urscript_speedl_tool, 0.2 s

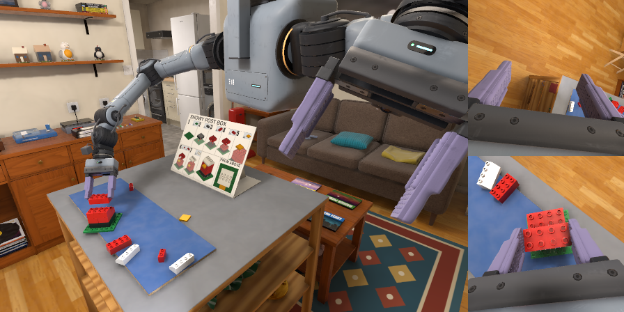R -459 441 758, 6 76 -64, -100 0 -9, 62. L 94 99 202, -53 80 -27, -77 -32 55, 94. Base. Camera 551, -1 38 93, 100 2 0

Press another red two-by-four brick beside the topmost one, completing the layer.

speedl(in_tool([-0.012, 0.000, 0.015, 0.00, 0.00, 0.00]), a=5) # right
rq_move(123) # right
speedl(in_tool([0.000, 0.000, 0.000, 0.00, 0.00, 0.00]), a=5) # left
rq_move(0) # left
set_base([0.000, 0.000, 0.00])
